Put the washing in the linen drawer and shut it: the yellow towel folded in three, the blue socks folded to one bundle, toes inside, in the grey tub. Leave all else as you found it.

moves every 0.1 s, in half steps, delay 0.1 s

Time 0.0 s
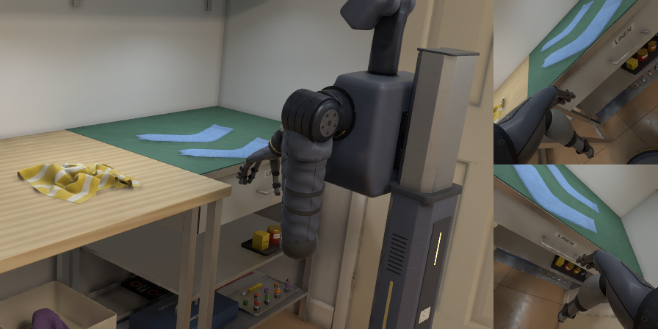C516 R575636734500600500430500572096t515488623i521606624m504606625r487607622l472604602e653638702 L524642677500600500570500428096t515512623i521394624m504394625r487393622l472396602e546651605

hold
R500496500 L500496500
R500488500e500488500 L500488500e500488500
R500476500e501474498 L500476500e500474497
R500464500e501462498 L500464500e500462497
R500454497e497458503 L500454500e500458503
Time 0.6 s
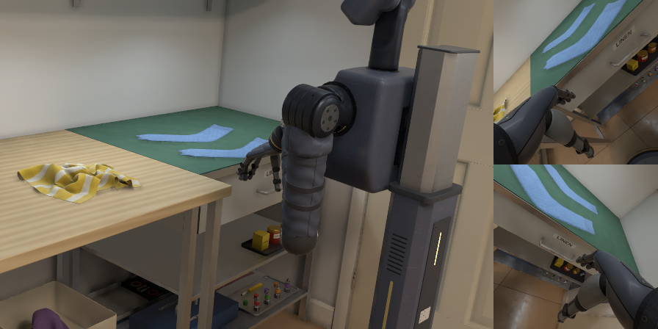C516 R575632735500600500430500572096t515488623i521606624m504606625r487607622l472604602e653635703 L524638677500600500570500428096t515512623i521394624m504394625r487393622l472396602e545648605

R500446500e494456510 L500446500e499456510
R500450500e496458507 L500452500e499458507
R500458500e499460502 L500458500e499460502
R500460500e500460500 L501460498e500460500
R500462500e501460498 L501460498e501460498
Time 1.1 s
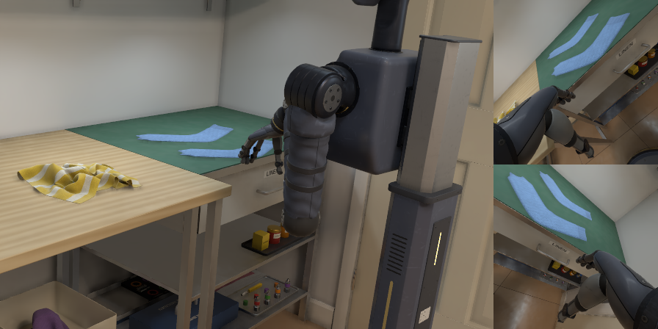C516 R575619734500600500430500572096t515488623i521606624m504606625r487607622l472604602e652624704 L525625677500600500570500428096t515512623i521394624m504394625r487393622l472396602e545637606

R500460500e501460498 L500460500e501460498
R500460500e500460500 L500460500e500458500
R500462500e501460498 L500462500e500460497
R500462500e501460498 L500462500e500460497
R500458500e500460500 L500458500e500458500
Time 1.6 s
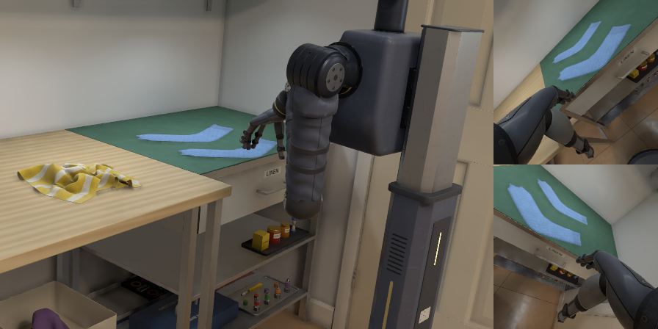C516 R575609735500600500430500572096t515488623i521606624m504606625r487607622l472604602e653613704 L525614677500600500570500428096t515512623i521394624m504394625r487393622l472396602e545626606

R500456500e499458502 L498458499e500458500
R498458499e500458500 L498460499e500458500
R498460499e501458498 L500460500e500458500
R500460500e503458497 L500460500e501458498
R501466498e505460491 L500466500e501460493
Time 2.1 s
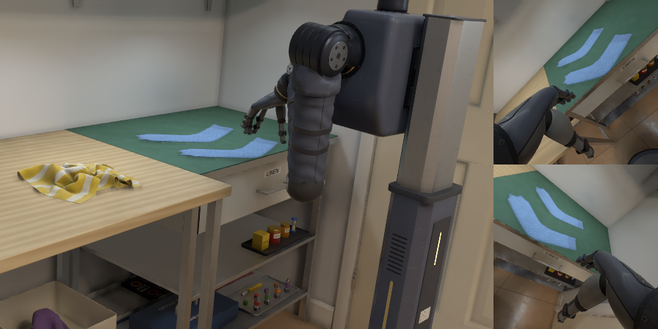C516 R575597734500600500430500572096t515488623i521606624m504606625r487607622l472604602e652601704 L524603677500600500570500428096t515512623i521394624m504394625r487393622l472396602e545615606

R501478498e506468490 L500478500e501468487
R500490500 L500490500
hold
hold
L500498500
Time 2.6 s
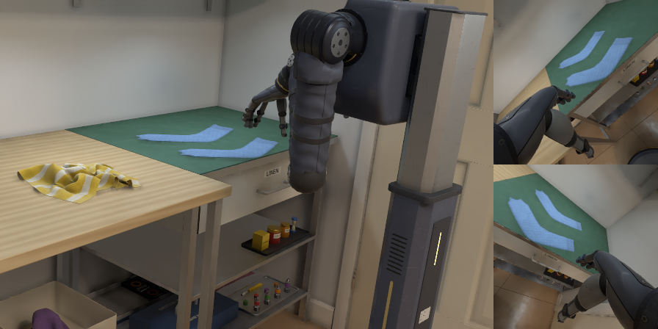C516 R575593734500600500430500572096t515488623i521606624m504606625r487607622l472604602e653595702 L524599677500600500570499428096t515512623i521394624m504394625r487393622l472396602e546608605

hold
hold
Le483500498
Le469500499
hold
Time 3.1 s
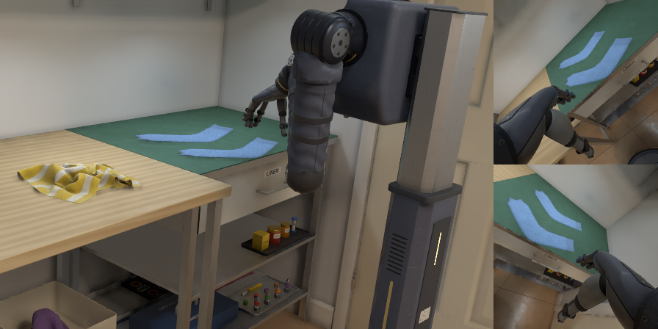C516 R576593734500600500430500572096t515488623i521606624m504606625r487607622l472604602e653595702 L525599677500600500570500428096t515512623i521394624m504394625r487393622l472396602e544608604

hold
hold
hold
B508500498
B523500493
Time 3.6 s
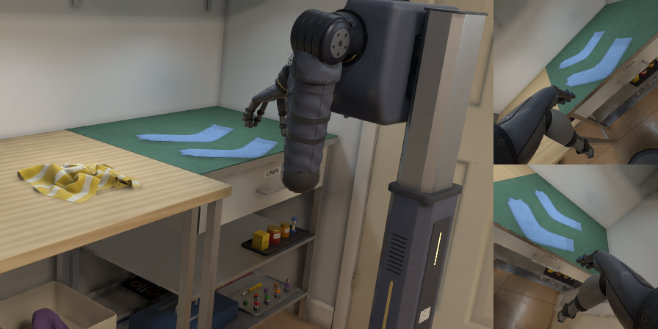C516 R576593735500600500430500572096t515488623i521606624m504606625r487607622l472604602e653595702 L525599677500600500570500428096t515512623i521394624m504394625r487393622l472396602e542608604

B538500488
B548499485
B551499485
B546499487
B535500490
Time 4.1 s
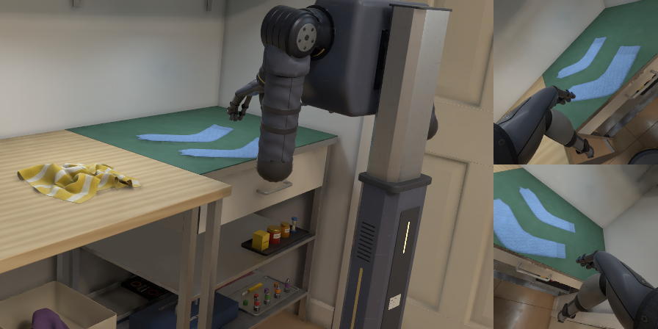C516 R565594752500600500434500575096t515488623i521606624m504606625r487607622l472604602e643595714 L512599698500600499566499425096t515512623i521394624m504394625r487393622l472396602e527608621

B519500495
hold
hold
hold
hold
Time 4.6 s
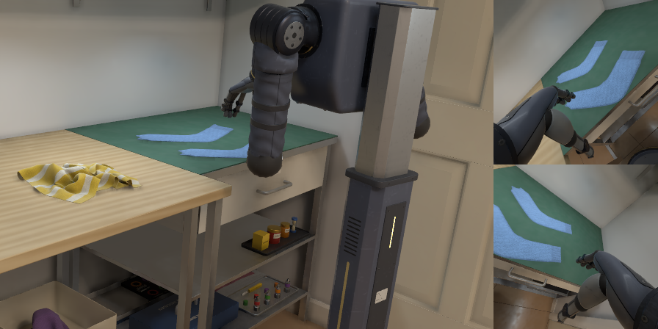C516 R563593757500600500435500576096t515488623i521606624m504606625r487607622l472604602e638595721 L509599703500600500565500424096t515512623i521394624m504394625r487393622l472396602e521608630

hold
hold
hold
hold
hold
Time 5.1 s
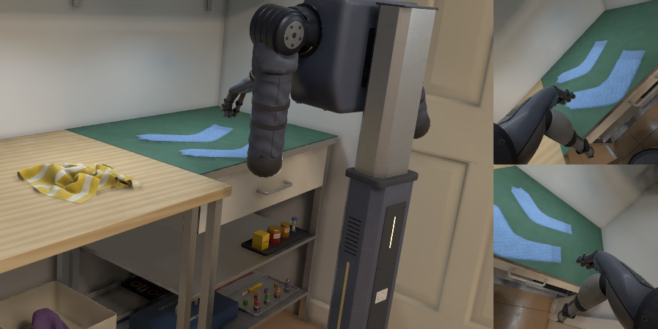C516 R563593757500600500435500576096t515488623i521606624m504606625r487607622l472604602e639595721 L508599703500600500565500424096t515512623i521394624m504394625r487393622l472396602e521608630

R494502505t500501500i500499500m500499500r500499500 L494502505t500499500i500501500m500501500r500501500
R466510524500496500500t500509501i500491501m500491500r500491500l500493504 L468508526500502500500t500491501i500509501m500509500r500509500l500507504e449496511
R437520545500494500500t500511501i500487501m500488500r500488500l500491505 L439516546500504500500t500488501i500513501m500512500r500512500l500509505e404490520
R422524556500492500500t500515501i500486501m500488500r500488500l501491504 L419520559500506500500t500485501i500514501m500512500r500512500l501509504e413486521
R420526557500492500500t500513500i500488500m500488500r500488500l501490504 L416520559500506500500t500487500i500512500m500512500r500512500l501510504e427482519
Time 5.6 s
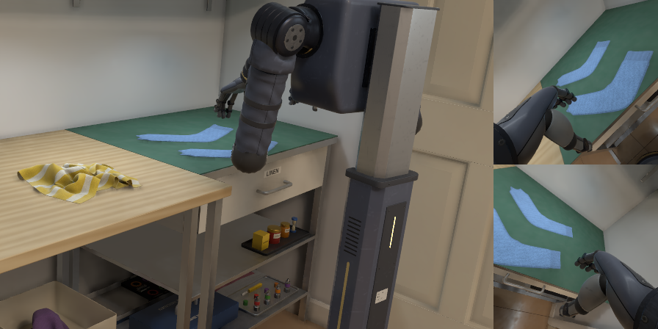C516 R554596764500600500433500574083t515498624i521594625m504596625r488596622l472597606e633595725 L500601710500600499564500423082t515502624i521406625m504404625r488403622l472403606e511607632

R423524557502492501500t500512500i500489500m500488500r500488500l500492502 L422516559503506500500t500488500i500511500m500512500r500512500l500508502e411474514
R424522555502492501500t500506500i500491500m500488500r500488500l500491502 L425516558503506500500t500494500i500509500m500512500r500512500l500509502e393464511
R422522556502492501500t500505500i500495500m500495500r500495500 L422518559502506501500t500495500i500505500m500505500r500505500e393454511
R420524557502492501500t500504500i500497500m500496500r500497500l500495500 L419520559t499500500i500500499m500500499r500504500l500505500e415454512
R422526556500492503500t500508500i500496500m500499500 L420518557501504498500t500491499i500504499m500501499e447464520
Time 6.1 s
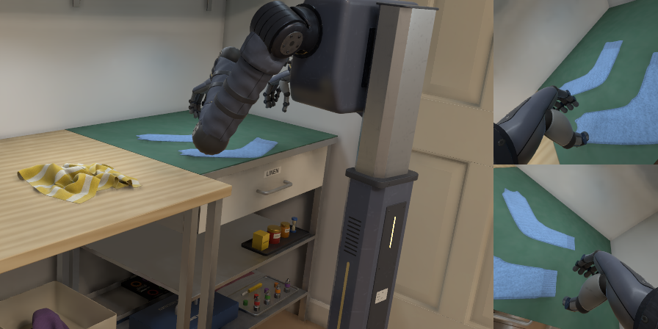C516 R533603779501600500427501568054t515511624i521580626m504581625r488581622l472585610e616594734 L478606726499600499559500420054t515488624i521420626m504419625r488418622l472415610e486599637

R423524557502492504500t500502500i500499500m500498500 L423518557503506500500t500498500i500501500m500502500
R423524557503492502500t500506499i500496499m500497499r500499500 L425518558502506501500t501494499i500504500e462466526
R423524557502492501500t500498500i500501500m500499500 L422518559502506501500t500502501i500499501e457456530
R422524556502492501500i500502500 L419518559502506501500t500502500i500499500e467458533
R422524556502494501500 L422520559502506501500
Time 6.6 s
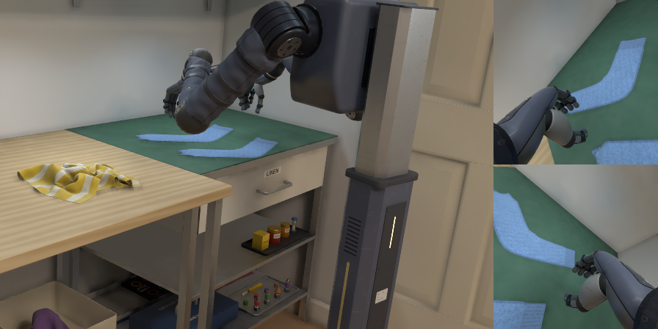C516 R512610795500600500422500562046t515517624i521577625m504579625r488580622l472582609e597589741 L457611742500600499556499417048t515484624i521422625m504420625r488420622l472418609e473588644

R423524557502494501500 L424520560502506501500
R426522557502492501500 L425518558502506501500
R430522552502492504500 L430516555502506501500
R433520547502494504500 L435516551
R450514535502496501500 L454512537503504502500
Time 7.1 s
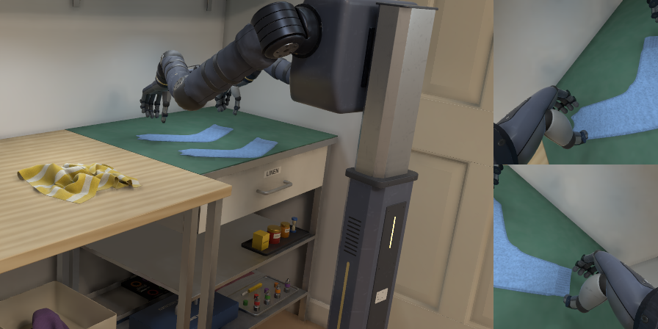C516 R492616810500600500418500557050t515514624i521579625m504579625r488580622l472582609e576576747 L437616758500600499551499414050t515486624i521421625m504420625r488420622l472418609e470576658

R478506516 L479504517
hold
hold
R500498500
hold
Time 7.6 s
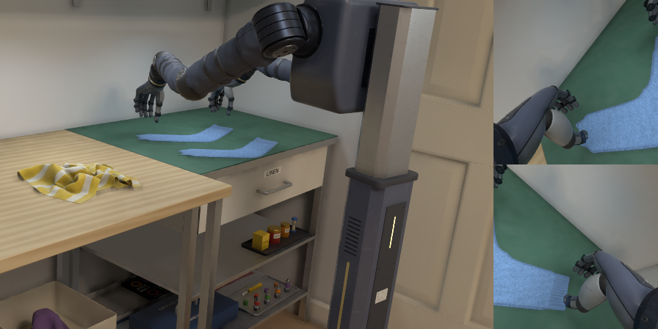C516 R488617813499600500417499556050t515514624i521579625m504579625r488580622l472582609e568569748 L433617761499600501550501413050t515486624i521421625m504420625r488420622l472418609e471570664

hold
hold
R497524498 L497526498
R495550496 L495550496
R495556496 L496556495
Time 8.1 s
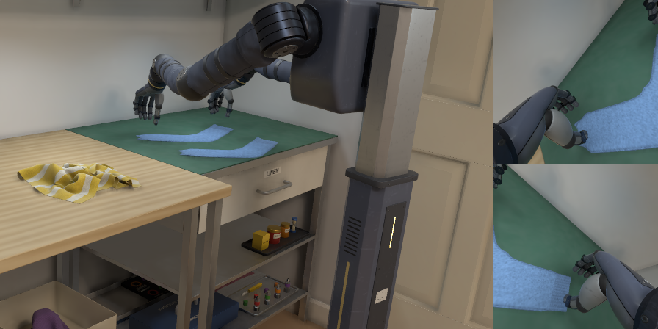C516 R487623813499600500417499556050t515514624i521579625m504579625r488580622l472582609e566568747 L432623761499600500550501413050t515486624i521421625m504420625r488420622l472418609e472571665

R496544499 L497544498500498500500
R498536499 L498536499
R501528498 L502528501
R501518498 L501518498
L500506500
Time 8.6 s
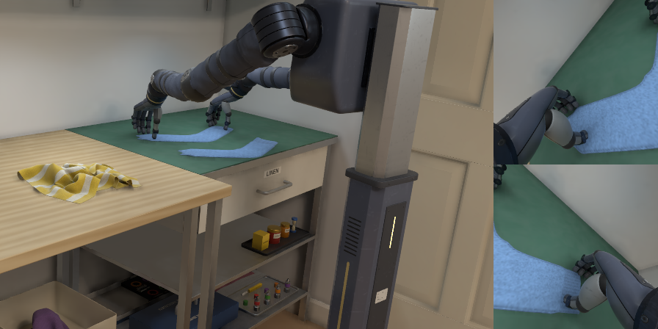C516 R487631813499600500417499556050t515514624i521579625m504579625r488580622l472582609e563567746 L432632761499600500551501414051t515486624i521421625m504420625r488420622l472418609e474571666

hold
R500506500500498500500
Lt500500501
R500506500500500500500
hold
R500510500 L500508500t501500500
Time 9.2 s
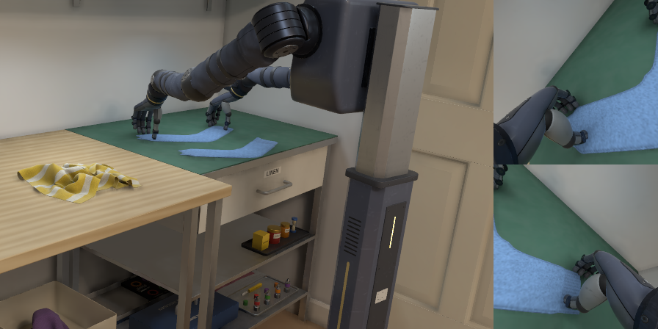C516 R486631813499600501417499555050t515514624i521579625m504579625r488580622l472582609e562566746 L432632761499600500551501414050t515486625i521421625m504420625r488420622l472418609e474571667

R500514500 L500512500
hold
Rt501501500
hold
hold
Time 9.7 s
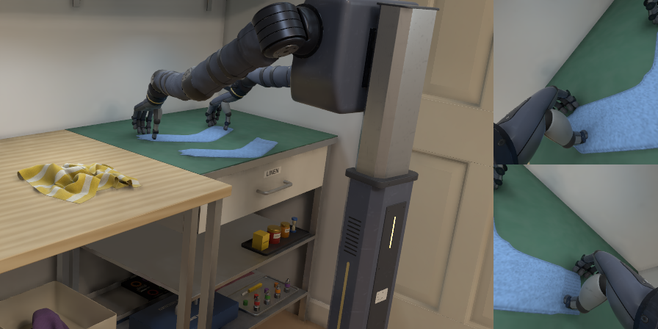C516 R486631813499600501417499555050t515514624i521579625m504579625r488580622l472582609e561565746 L432632761499600500551501414050t515486624i521421625m504420625r488420622l472418609e474571667

Rt501505500i500495500m500495500r500495500l500495500 Lt501495500i500505500m500505500r500505500l500505500
hold
Ri500495500m500495500r500495500l500495500 Li500505500m500505500r500505500l500505500
Ri500495500m500495500r500495500l500495500 Li500504500m500505500r500505500l500505500
Rt501505500i500495500m500495500r500495500l500495500 Lt501495500i500504500m500505500r500505500l500505500
Rt501500500i500495500m500495500r500495500l500495500 Li500504500m500505500r500505500l500505500
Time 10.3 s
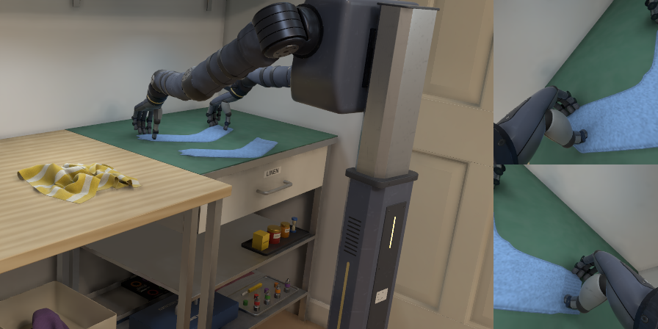C516 R486631813499600501417499555042t514514624i521571625m504573626r488572622l472573609e561565746 L432632760499600500551500414041t514485624i521428625m504428625r488428622l472427609e474571667

Ri500495500m500494500r500495500l500495500 Lt501494500i500504500m500505500r500505500l500505500
Ri500495500m500494500r500495500l500495500 Li500504500m500505500r500505500l500505500
Ri500495500m500494500r500495500l500495500 Lt501498500i500504500m500505500r500505500l500505500
Ri500495500m500494499r500495500l500495500 L497512500i500504500m500505500r500505500l500505500
Ri500495500m500494499r500495500l500495500 Li500504500m500505500r500505500l500505500
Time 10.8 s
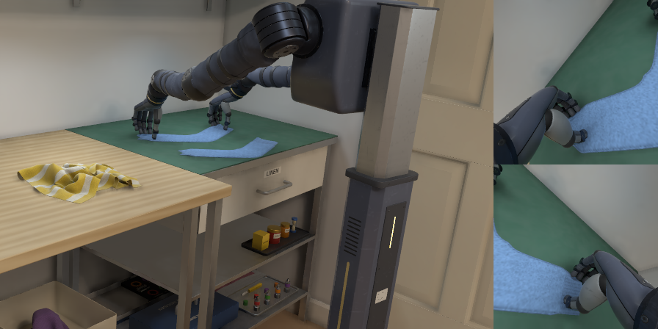C516 R486631813499600501417499555037t514513624i521565626m504567626r488565622l472566609e561565746 L432632760500600500551500414035t514485625i521433625m504435625r488435622l472434609e474571667

Ri500494500m500494500r500495500l500495500 Li500504500m500505500r500505500l500505500
Ri500494500m500495500r500494500l500494500 Li500505500m500505500r500505500l500505500
Ri500494500m500495500r500494500l501494500 Li500505500m500505500r500505500l500506500
Ri500494500m500494500r500494500l501494500 Li500505500m500505500r500505500l501506500
Ri500494500m500494500r500494500l500494500 Li500505500m500505500r500505500l501506500
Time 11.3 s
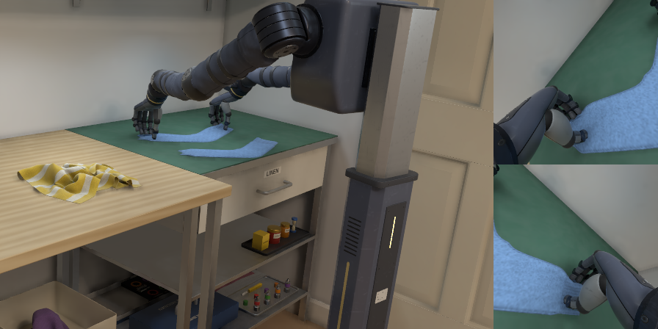C516 R486631813499600501417499555029t514513624i521556626m504560626r488556622l472558609e561565746 L432632761500600500551500414028t515485625i521440625m504443625r488443622l472442609e474571667

Ri500493499m500494499r500494500l500495500 Li500505500m500505500r500506500l500506500
Ri500493498m500499499r500494500l500494500 Li500505500m500505500r500506500l500505500
Rt501520498i499492497m500495498 Li500506500m500506500r500506500l500504500
Rt503534493i498487494m501492497 Li500506500m500506500
Rt505545486i498483491m501489495r500499499 Li500507499
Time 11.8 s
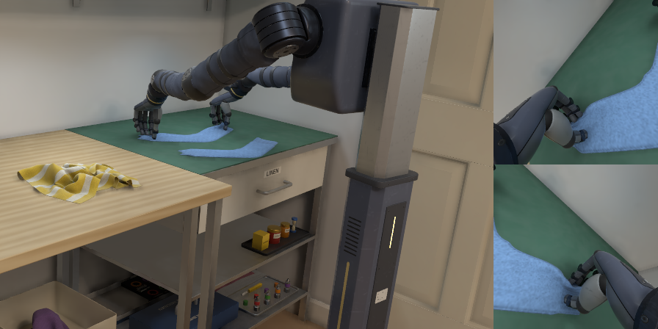C516 R486631813499600501417499555018t514517624i520545624m504554625r488548622l472549610e561565746 L432632761499600500551501414021t515485625i521447626m504450626r487452622l472450610e474571667

Rt504536486i499485492m501490496 Lt501484498m500503498
Rt504533486m500492497 Lt502469493i499512495m501506496
Rt504533486i498483491m500493498 Lt504457486i498516492m501509494
Rt504534486m500492498 Lt505462485i497517491m501509495
Rt504536485m501491497 L499506502t504474488
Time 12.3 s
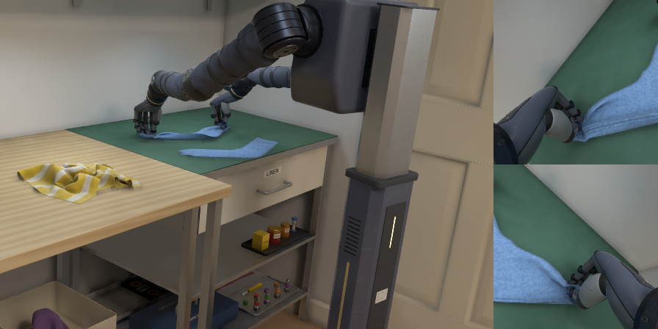C516 R487632813499600501417499555000t515529623i521543623m504546623r488547621l472549609e562565746 L432632760499600500551501414000t514462620i521457623m505457623r488453622l472451609e474571667

R500510500t504537484 Li498516491
R500508500 L499504502t506475489
R500500500t504538484 L499496502
R500486500i497484491 L497480500t506475488
R500470500 L500466500
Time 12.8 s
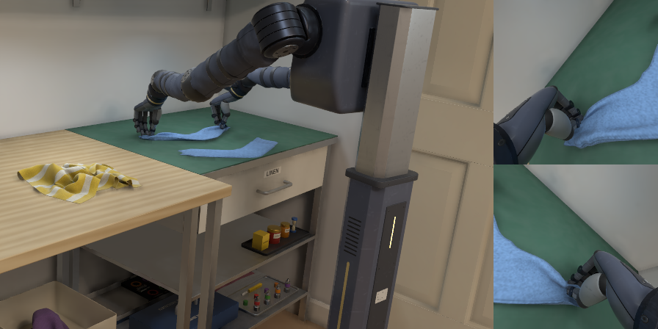C516 R486631813499600500417499555000t515530624i521544624m503545624r488547621l472549609e562566746 L432632761499600500551501414000t513458621i521455624m504457623r488453622l472451609e474571666

R503460500t504537483 L501458498
R503466500t504537483 L501468498
L500484500
hold
Rm502491495 Li498515491m501503496r500496500l500496500
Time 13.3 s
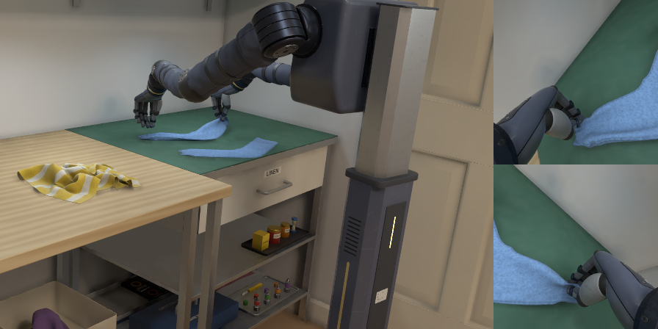C516 R487624813499600501417499555000t516531624i521546624m503545624r488547621l472549609e565569747 L432624761499600500551501414000t513458621i521454624m504457624r488453622l472451609e472572665

hold
Lt505481491i498513493m501502497l500497500
Lt504489494i499509495m501501499
L501500498t503496497i500503498m501497501r500495500l499496501
L504502498500502500500t501512502i500487503m499483504r500489501l498486502
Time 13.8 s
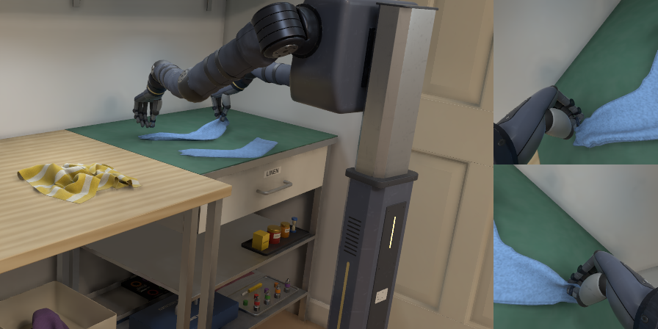C516 R487624813499600501417499555000t516531624i521546624m503545624r488547621l472549609e565568747 L432624761499600500551501414000t514456620i523453624m504453623r488449622l472447609e472571665

L504504495t499529504i501471504m499473504r500478501l499476501
L504504495500502500500t500529504i500469502m500470502r500476500l501476499
L505504496500504500500t500521502m501481499r500483499
L505504496i498490498r500490499l502493498
L505504496500502500500i498497499
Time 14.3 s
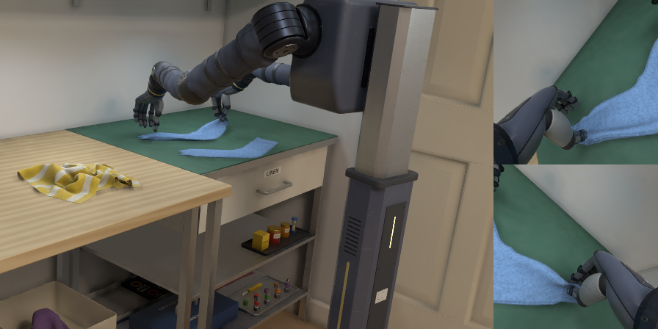C516 R486624813499600501417499555000t516531624i521546624m503545624r488547621l472549609e565568747 L433625760499600500548501413050t514486624i523421627m504421626r487422622l472419610e472573663

L504502495500502500500
L505502496l500499500
L504504498500502500500t501499501i499501500
L504504498500504500500
L505504496
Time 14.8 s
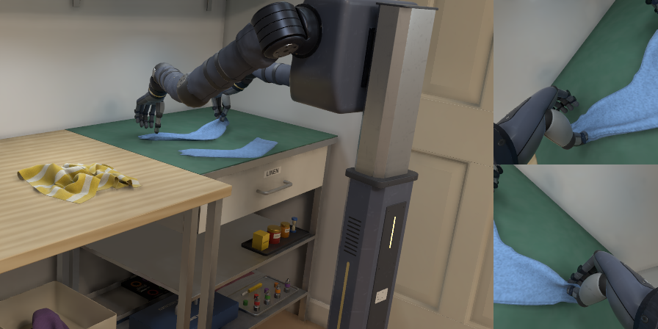C516 R486624813499600501417499555000t516531624i521546624m503545624r488547621l472549609e565568747 L434626759499600500547501412053t515488624i521419626m504419626r487419622l473417609e472574662

L505502496500502500500
L505502496500502500500
L502508497
L501520498500502500500
L501528498
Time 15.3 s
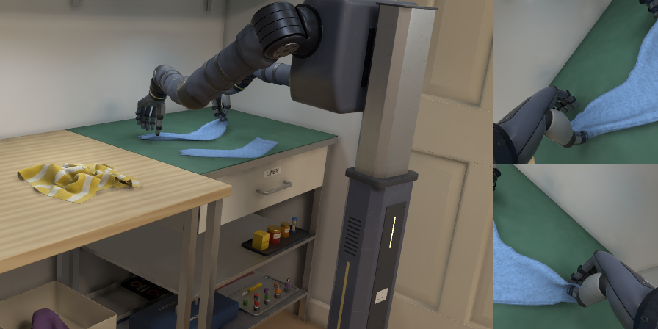C516 R486624813499600501417499555000t516531624i521546624m503545624r488547621l472549609e565568747 L435628758499600500545501411052t515487625i521420626m504419626r487419622l473417609e472576661

L500530500
L500520500
L501510498
hold
Lt501499500
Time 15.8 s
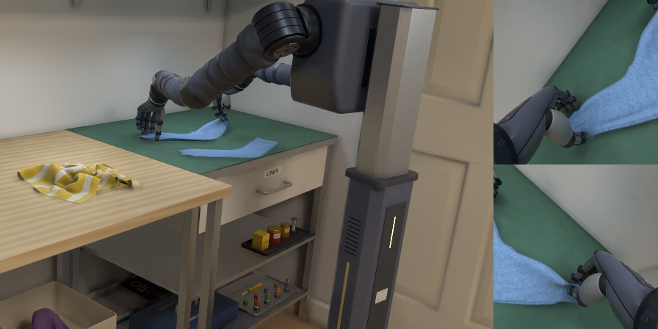C516 R487624813499600501417499555000t516531624i521546624m503545624r488547621l472549609e565568747 L435632758499600500544501410052t514487625i521420626m504419626r487419622l473417609e473576662

Lt501498500i500502500m500502500r500502500l500502500
Lt501495500i500506500m500506500r500505500l500505500
Lr500505500l500505500
Li500506500m500506500r500505500l500505500
Lt501495500i500507500m500506500r500505500l500505500
Li500507500m500506500r500505500l500505500
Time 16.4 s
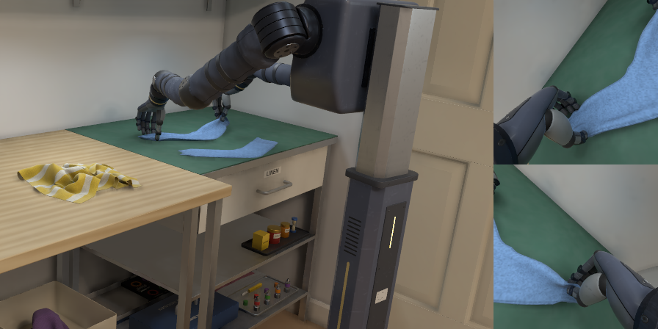C516 R487624813499600501417499555000t516531624i521546624m503545624r488547621l472549609e565568747 L435632758500600500544500410044t514486625i521427626m504426626r487425622l473423609e473576662

Li500507500m500506500r500506500l500505500
Lt501494500i500507500m500506500r500506500l500505500
Lt501493500i500507500m500506500r500506500l500505500
Li500508500m500506500r500506500l500505500
Lt501498499i500508499m500506499r500506500l500505500
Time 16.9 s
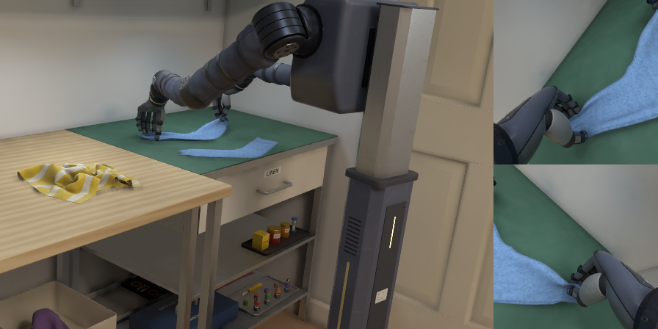C516 R487624813499600501417499555000t516531624i521546624m503545624r488547621l472549609e565568747 L435632758500600500545500410033t514486625i521438626m504436626r487434622l472431609e473576662

Li500508499m500506499r500506500l500505500
Lt501498500i500507500m500506500r500506500l500505500
Li500505500m500505500r500506500l500505500
Li500507499m500505500r500506500l500505500
Lm500506500r500506500l500505500
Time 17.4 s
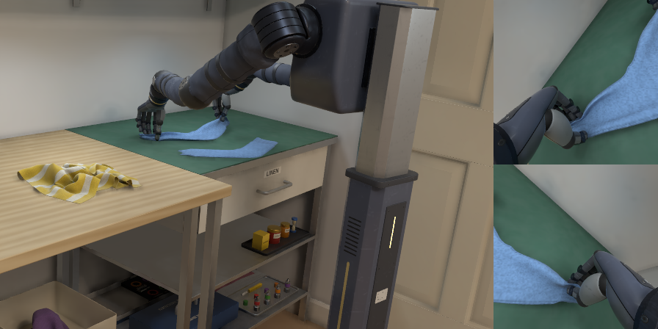C516 R487624813499600501417499555000t516531624i521546624m503545624r488547621l472549609e565568747 L435632758499600500545500410025t514486624i521448626m504445625r487443622l472439609e473576662

Lm500505500r500506500l500505500
Lm500506500r500506499l500505500
Lt502483498i500504498m500503498r500505499l500508500
Lt503468493i499510495m501506496
Lt505456486i498515492m501508495l501504500
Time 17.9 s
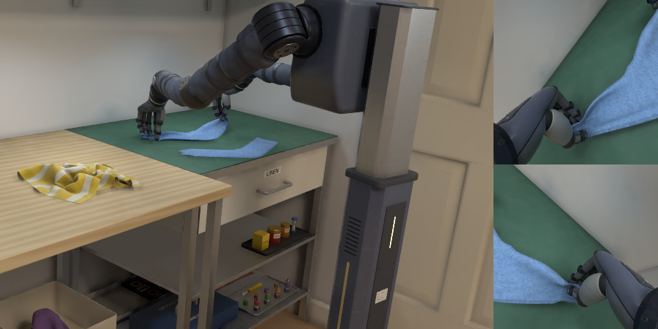C516 R487624813499600501417499555000t516531624i521546624m503545624r488547621l472549609e565568747 L435632758500600500545500410011t514482624i520459622m504453624r487452621l472449609e473576662

Lt505461485i498511493m501508496
Lt505461485m501508497
Lt504462484i498514492
Lt504462484
L499508502t504461483
hold
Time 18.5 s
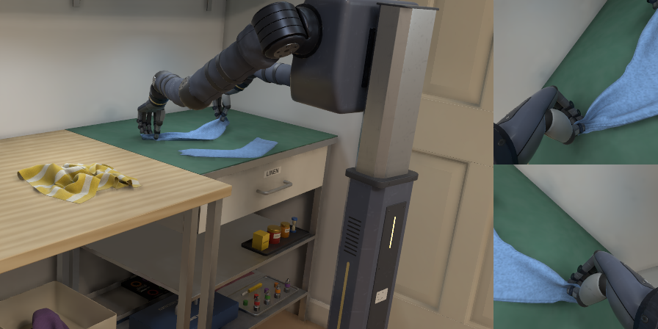C516 R487624813499600501417499555000t516531624i521546624m503545624r488547621l472549609e565568747 L435632758499600500545500410001t515473624i521457623m504457623r487453621l473451609e473576662

L499496502
L499480502
L499466502
L501460498
L501470498
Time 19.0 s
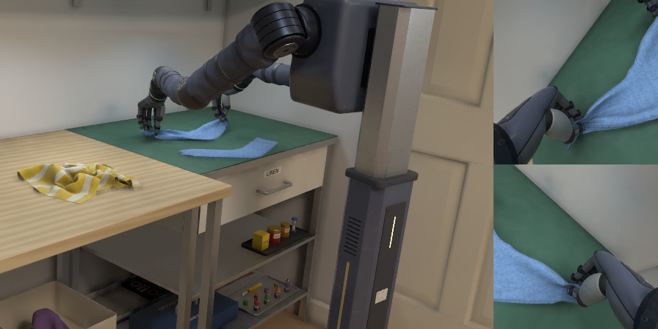C516 R486624813499600500417499555000t516531624i521546624m503545624r488547621l472549609e565568747 L435627758499600500545501410000t515472624i521456623m504456624r487453621l473451609e472576661

L498486499
hold
hold
hold
R514478485502504501500 L514478488503496500500
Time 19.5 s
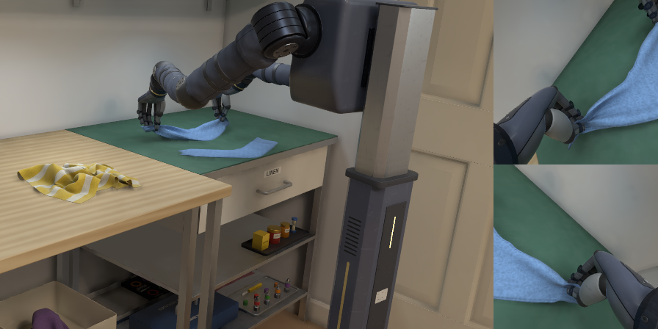C516 R486624813499600501417499555000t516531624i521546624m503545624r488547621l472549609e565568747 L435624758499600500545501411000t515472624i521456623m504456624r487453621l473451609e472575660

R529456472502506501500 L526456477504490501500
R538444464502508501500 L532444469503486502500
R543434457502510504500 L538434467502484501500
R549428452502510504500 L544428463502484501500e487512467
R552428449500510503500 L546428457503484502500e486508469
